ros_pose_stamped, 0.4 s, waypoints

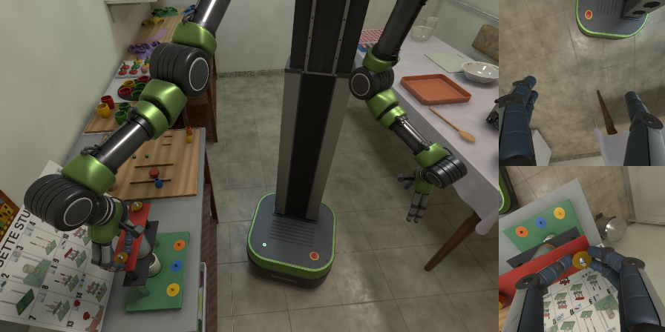R 687 -365 231, 20 -1 -98, 98 -1 20, 21, tips 0 -21 145, 12 16 146, -12 18 147. L 171 389 24, 0 0 -100, -100 0 0, 126, tips 0 75 145, 12 -74 147, -12 -74 147. Base. Camera 896 3 809, -68 -19 -70, -26 97 -2
right_pose: {position: {x: 0.6874, y: -0.3650, z: 0.2309}, orientation: {x: 0.707, y: 0.700, z: 0.070, w: 0.073}}
right_gripper: {position: 0.0210}
right_thumb: {thumb_x: 0.0000, thumb_y: -0.0210, thumb_z: 0.1448}
right_index: {index_x: 0.0115, index_y: 0.0165, index_z: 0.1456}
right_middle: {middle_x: -0.0115, middle_y: 0.0178, middle_z: 0.1466}
left_pose: {position: {x: 0.1707, y: 0.3894, z: 0.0241}, orientation: {x: 0.708, y: -0.706, z: 0.001, w: 0.000}}
left_gripper: {position: 0.1261}
left_thumb: {thumb_x: 0.0000, thumb_y: 0.0752, thumb_z: 0.1454}
left_index: {index_x: 0.0115, index_y: -0.0741, index_z: 0.1465}
left_middle: {middle_x: -0.0115, middle_y: -0.0741, middle_z: 0.1465}
base: {forward: 0.0000, left: 0.0000, turn_left: 0.000}

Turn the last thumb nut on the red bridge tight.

right_pose: {position: {x: 0.6875, y: -0.3631, z: 0.2308}, orientation: {x: 0.966, y: 0.240, z: 0.023, w: 0.092}}
right_gripper: {position: 0.0063}
right_thumb: {thumb_x: 0.0000, thumb_y: -0.0138, thumb_z: 0.1427}
right_index: {index_x: 0.0115, index_y: 0.0126, index_z: 0.1446}
right_middle: {middle_x: -0.0115, middle_y: 0.0099, middle_z: 0.1436}
left_pose: {position: {x: 0.1707, y: 0.3896, z: 0.0241}, orientation: {x: 0.708, y: -0.706, z: 0.001, w: 0.000}}
base: {forward: -0.0001, left: 0.0001, turn_left: 0.000}
